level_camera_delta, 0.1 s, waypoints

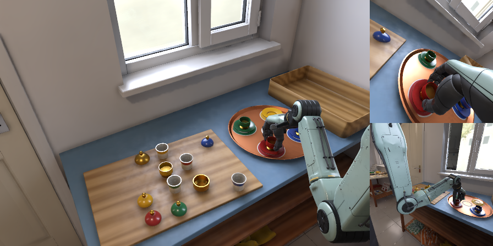R 324 740 835, 0 100 0, -19 0 98, 46, tips 20 23 149, 31 87 150, 8 88 149, -13 52 67. Base. Camera 1543, -3 60 80, 100 4 0

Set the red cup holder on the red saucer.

R500500500500500500502t500499500i500501500m500501500r500500500 B500500501
